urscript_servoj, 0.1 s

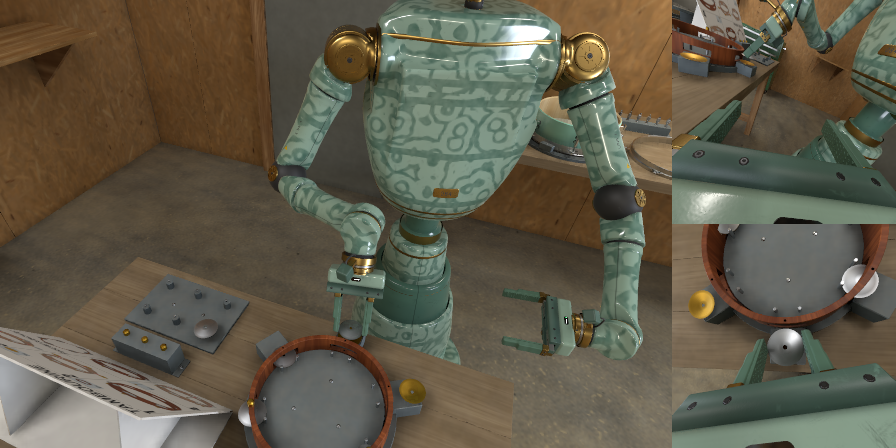R joints 9 28 -31 115 35 -98 -103, 428 -221 894, 51 -7 -86, -15 -99 -1, 47. L joints 37 26 -60 44 -74 107 -150, 383 120 885, -28 -96 -7, -95 26 15, 110. Torso joints 432. Base. Camera 953 -275 1590, -77 2 -63, -1 100 4
servoj([0.1503, 0.4972, -0.5471, 2.0118, 0.6141, -1.7067, -1.7950]) # right
rq_move(145) # right
servoj([0.6434, 0.4565, -1.0393, 0.7646, -1.2990, 1.8688, -2.6120]) # left
rq_move(0) # left
set_torso([0.432])
set_base([0.000, 0.000, 0.0000])

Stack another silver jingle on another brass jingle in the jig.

servoj([0.1490, 0.5036, -0.5677, 1.9674, 0.5774, -1.6368, -1.8078]) # right
rq_move(163) # right
set_base([0.000, 0.000, -0.0001])
